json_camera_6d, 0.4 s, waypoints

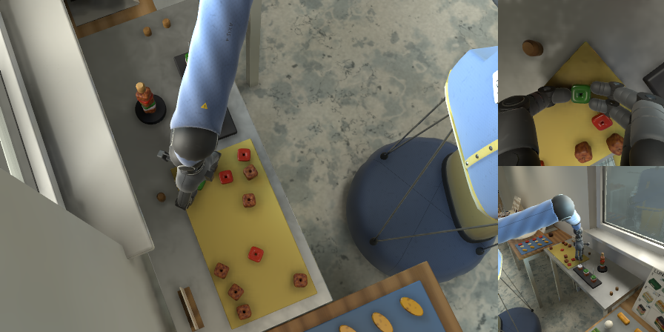R -127 43 1375, -1 27 96, 44 -86 25, 28, tips 0 -27 158, 15 24 159, -15 24 159. Base. Camera 1342, 0 -28 -96
{"arm": {"position": [-0.127, 0.043, 1.375], "rotation": [-0.897, -0.427, 0.114, 0.442, -0.861, 0.250], "gripper": 0.028, "thumb": [0.000, -0.027, 0.158], "index": [0.015, 0.024, 0.159], "middle": [-0.015, 0.024, 0.159]}, "base": [0.000, 0.000, 0.000]}

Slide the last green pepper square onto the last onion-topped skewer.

{"arm": {"position": [-0.127, 0.034, 1.349], "rotation": [-0.893, -0.435, 0.116, 0.450, -0.857, 0.250], "gripper": 0.013, "thumb": [0.000, -0.024, 0.157], "index": [0.015, 0.021, 0.159], "middle": [-0.015, 0.021, 0.159]}, "base": [0.000, 0.000, 0.000]}
